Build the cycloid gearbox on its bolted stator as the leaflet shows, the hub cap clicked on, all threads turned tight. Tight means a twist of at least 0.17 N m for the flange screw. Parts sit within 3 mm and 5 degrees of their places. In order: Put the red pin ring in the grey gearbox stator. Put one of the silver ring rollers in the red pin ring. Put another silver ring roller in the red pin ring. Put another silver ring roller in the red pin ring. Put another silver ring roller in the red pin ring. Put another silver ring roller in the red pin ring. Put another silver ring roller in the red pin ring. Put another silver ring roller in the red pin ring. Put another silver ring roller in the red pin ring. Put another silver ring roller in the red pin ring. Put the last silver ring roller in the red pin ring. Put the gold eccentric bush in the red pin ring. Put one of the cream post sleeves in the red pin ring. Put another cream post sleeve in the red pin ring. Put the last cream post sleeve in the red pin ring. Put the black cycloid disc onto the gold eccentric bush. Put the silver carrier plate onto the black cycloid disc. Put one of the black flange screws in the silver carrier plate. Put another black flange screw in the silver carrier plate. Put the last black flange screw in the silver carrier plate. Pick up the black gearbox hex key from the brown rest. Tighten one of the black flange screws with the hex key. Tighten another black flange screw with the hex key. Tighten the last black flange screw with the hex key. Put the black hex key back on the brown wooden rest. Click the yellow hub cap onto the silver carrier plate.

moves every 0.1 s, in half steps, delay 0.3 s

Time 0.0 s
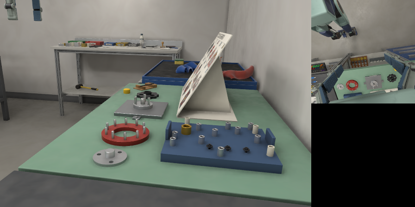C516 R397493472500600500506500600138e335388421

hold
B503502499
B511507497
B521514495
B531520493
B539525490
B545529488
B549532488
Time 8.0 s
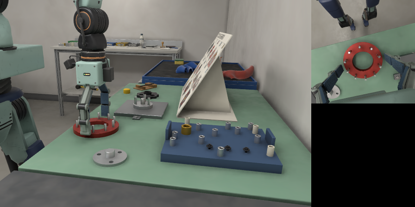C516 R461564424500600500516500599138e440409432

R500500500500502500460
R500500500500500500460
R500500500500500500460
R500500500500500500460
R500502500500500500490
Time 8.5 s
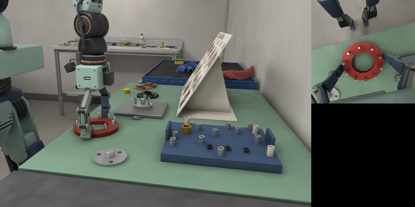C516 R461566424500600500516500599133e442411431

R500502500500500500490
R500502500500500500490
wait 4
R500476500
R500450500
R500434500
R502430504
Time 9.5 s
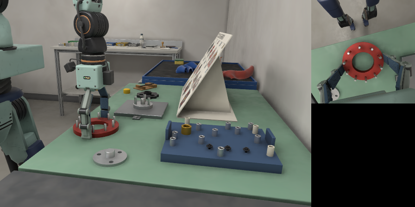C516 R461565424500600500516500599127e442411431

R519442526500504500500
R538462552500508500500
R554482571498510502500
R561494582500510502500
R559498584500510500500
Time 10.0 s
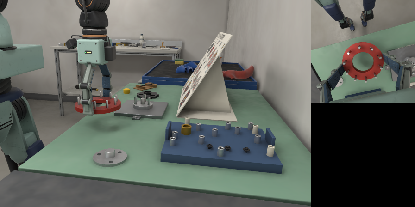C516 R464549428501600500519500598127e428400437

R559498584500512498500
R561498584502512498500e520522556
R561500584502512498500e520526554
R554500575500510498500
R545502564500508498500
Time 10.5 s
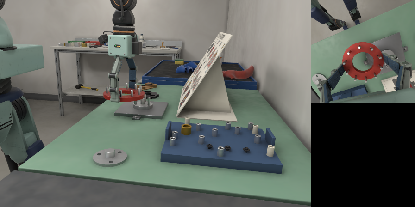C516 R480548451499600499529501596127e433403453

R530508541
R516514520502502500500
R505512506
R500506500
hold
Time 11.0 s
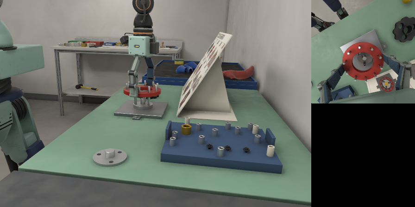C516 R492550468500600499536501593127e437410466

R500500500
hold
hold
hold
hold
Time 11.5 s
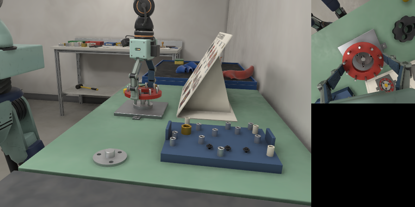C516 R492551468500600500536500593127e439412466

hold
R498498498
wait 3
R498498504500502500500
R499504508500504500500
R499522506
R500538502
R500538500
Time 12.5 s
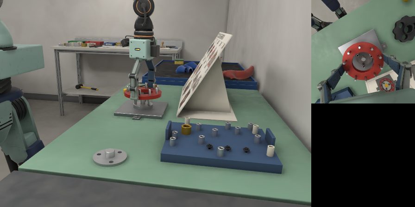C516 R492551468500600500537500593127e439412466

R500528498
R500514498
hold
hold
hold
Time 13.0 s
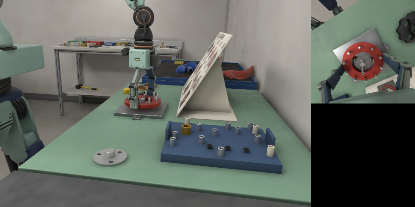C516 R492559469499600500538500592127e444417467

R500506500
R500514500
R500512500
hold
hold
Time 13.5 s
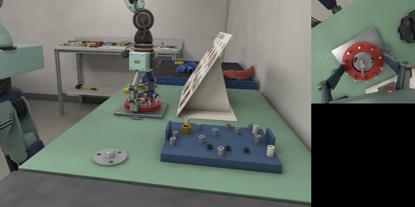C516 R492562469500600500538500593127e445418467

R498502500500502500511
hold
hold
hold
R500496500
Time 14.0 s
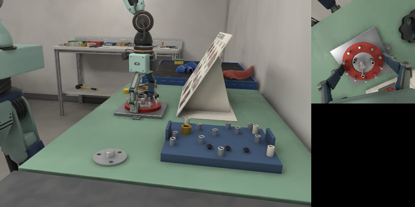C516 R492563469500600500539500592129e445418467

R500476500
R500452500
R500438500
R502436496
R514442478498498500500
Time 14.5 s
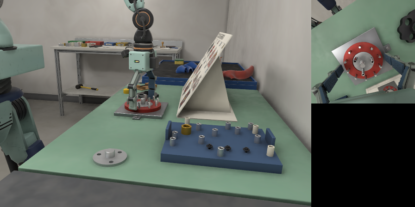C516 R492559469500600500539500592138e444417467

R526454457500498500460
R540476436500498502460
R550492420500496502460
R554500414500496500460
R554500414500496500460
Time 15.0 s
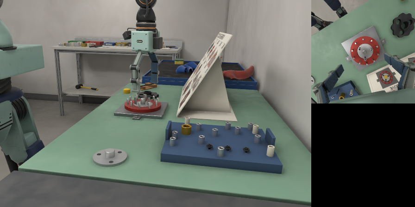C516 R496544462501600500538500593133e437409463

R554500414500496500460
R554502414500496498460
R556502416498496498460
R556500418498496500465
R560500419
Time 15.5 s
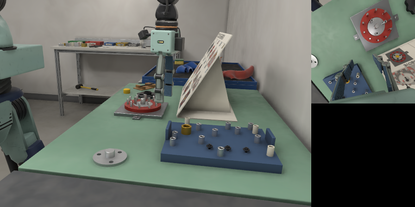C516 R511544439499600500534500594064e446414451

R562502423500498498500
R560512442500496498500
R550524461
R530528481
R509526493
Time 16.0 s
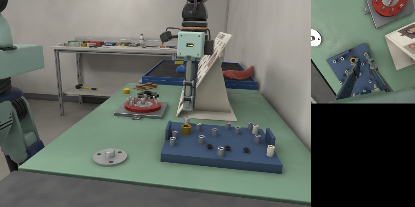C516 R527544417499600500531500595022e456425439

R502516500
R500508502
hold
hold
hold
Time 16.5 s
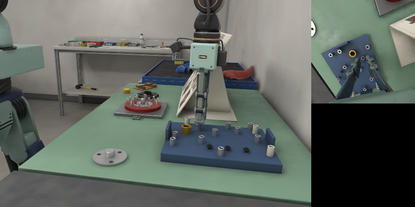C516 R533550413500600500530500595022e461435435

R496508500
R494518501
R494520501
R498514500
hold
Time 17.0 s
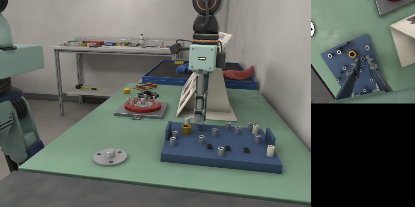C516 R532552413500600500530500595022e461434435

R502502500
R502500500500500500489
R500500500
hold
hold
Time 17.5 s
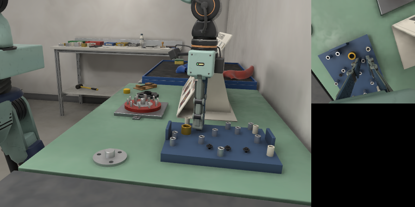C516 R532554413500600500530500595022e462436435

hold
hold
R500476500
R498452502
R493442515500504500500e480464520
R483450530500510500500
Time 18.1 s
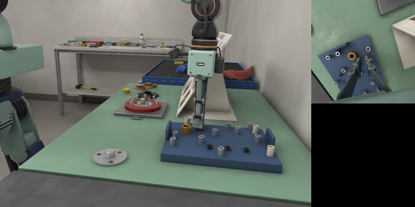C516 R532554413500600500530500595013e462436435

R471466553500518500500
R459484575500524500500
R452496585500528502500
R451500587500530502500
R452500585500530500500
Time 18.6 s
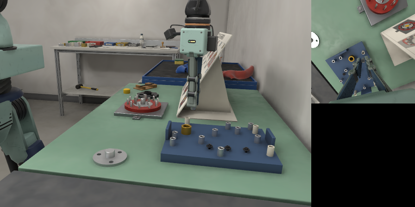C516 R527541422501600500539500592013e456426441

R452500585500528500500
R453500587500528502500
R453500589500530502500
R453500587500530502500
R450500586500528502500
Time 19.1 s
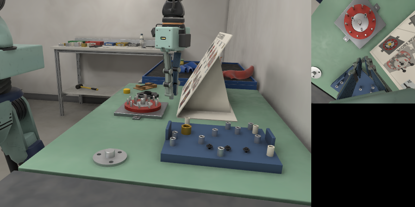C516 R513541446501600500563499577013e447416456

R451500587500528502500
R454500585500528500500
R459508575500526500500
R466516560500520502500
R480522536500512502500
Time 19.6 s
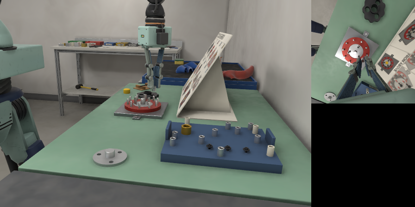C516 R500541471500600500582500557013e437412470

R493524515
R498516502502502500500
R500508500
hold
hold
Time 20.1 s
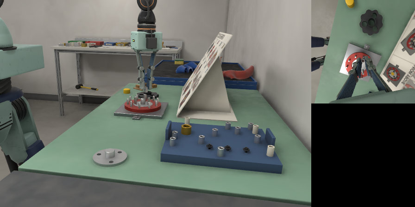C516 R494546482500600499589501545013e433413478

hold
R500502500
hold
hold
hold
hold
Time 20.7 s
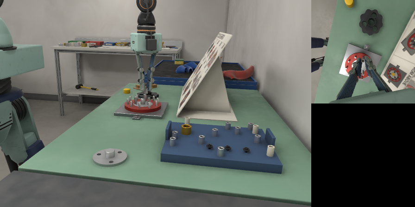C516 R494547482500600500589500545013e434413478

R502504500
R502516500
R500528500
R500530500
R500524500
R500514500
hold
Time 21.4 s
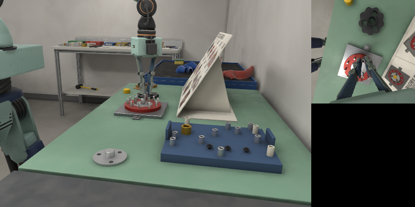C516 R494551482500600500589500545013e436415479

hold
R500502500500500500506
hold
hold
hold
R500486500
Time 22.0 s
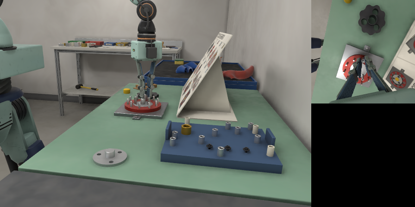C516 R494554482500600500589500545013e437417479

R500462500
R504452483500496500500
R511460451500488500503
R520476422500482500500
R525490409500476500500
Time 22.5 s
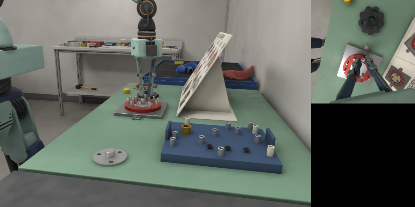C516 R494550482500600500589500545019e436415478

R526498403498474500500e525502453
R526500401500476500500e525504453
R524500399500476500500e527506447
R524500401500476500500
R524500403500474500500
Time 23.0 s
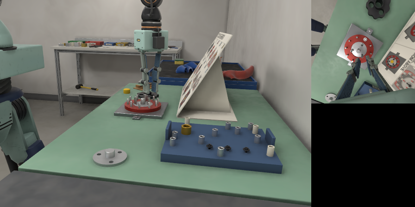C516 R499544462500600500580500560022e438411466

R526500401498474500500
R526500399498476500500
R524500401500476500500
R524500401500474500500
R526500403500476498500
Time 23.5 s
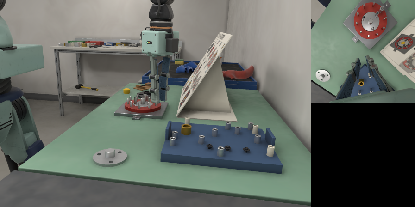C516 R506544434500600500563500578022e445414451

R525502407500478498500
R521504415500480500500
R514510440500486500500
R507516471500492498500
R503516492498496498500
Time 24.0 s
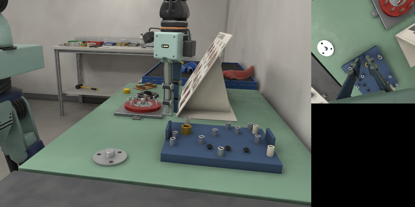C516 R513544407500600500543500590023e451419434

R502510498
R502504500
hold
hold
R500514498
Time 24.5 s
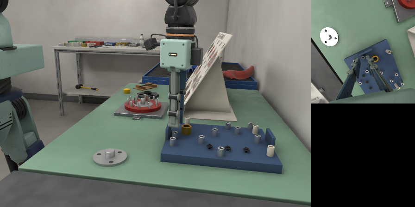C516 R515548398500600500536500593022e453424429

R502530498
R502532498
R500524500
R500512500
hold
